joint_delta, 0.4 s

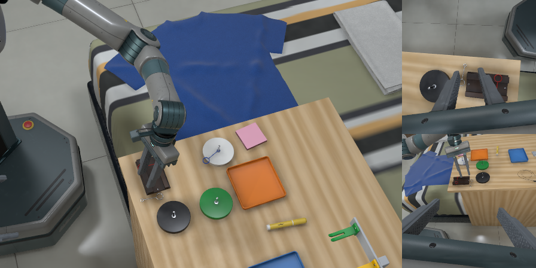R joints 34 54 5 123 -79 93 4, 519 -306 319, 35 68 -65, 75 -62 -24, 128. L joints 61 14 -49 77 -111 101 -66, 677 30 93, -8 -33 -94, -91 41 -6, 40. Torso joints 703. Camera 1118 -542 1539, -23 46 -86, 85 53 6

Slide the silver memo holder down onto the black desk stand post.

R501500500501500500501500 L525426433362470488381500
